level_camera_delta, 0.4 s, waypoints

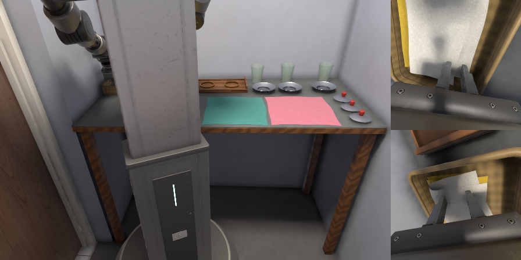R -246 478 1277, 4 91 42, -9 42 -90, 40. L -420 487 1248, 2 96 26, -9 26 -96, 20. Base. Camera 511, -3 52 85, 100 5 0

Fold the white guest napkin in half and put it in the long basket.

R523500506500500500501 L500503499500500500501 B500500500
